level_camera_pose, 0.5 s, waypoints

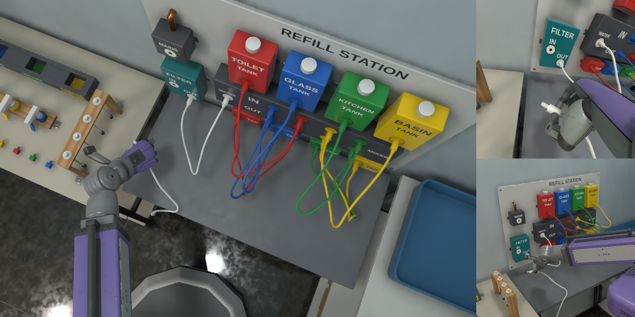R -293 1118 318, -21 94 28, 80 0 60, 0, tips 19 36 104, 19 59 103, 7 33 70, -8 28 64, -17 31 56. Base. Camera 2017, -1 97 25, 100 1 0
R427779330479594528580500560000t500500500i500500500m500500500r500500500l500500500 B500500500

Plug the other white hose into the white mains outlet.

R426772329488595529585495553001t503525480i506476479m500500501r500500498l501499502
